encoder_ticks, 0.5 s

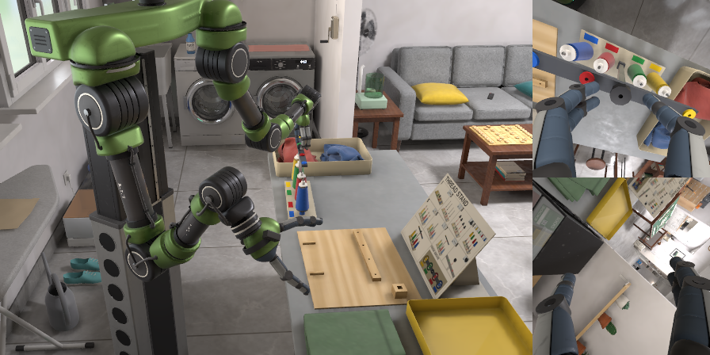R joints 6 5 138 4 -106 -76, 540 -168 1293, 62 61 -50, -20 74 65, 126, tips 0 -75 146, 12 74 147, -12 74 147. L joints 87 30 74 -30 -77 -131, 54 830 1079, 0 0 -100, -73 68 0, 60, tips 0 39 146, 12 -38 147, -12 -38 147. Torso joints 825. Base. Camera 904 -1007 1932, -43 78 -45, 88 48 0
2119,2109,3618,2089,842,1179,126,0,-75,146,12,74,147,-12,74,147,3043,2385,2890,1706,1172,562,60,0,39,146,12,-38,147,-12,-38,147,825,0,0,2048

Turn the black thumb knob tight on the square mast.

2119,2109,3618,2089,842,1179,126,0,-75,146,12,74,147,-12,74,147,3045,2259,3200,1716,1011,468,80,0,50,145,12,-48,146,-12,-48,146,825,0,0,2048
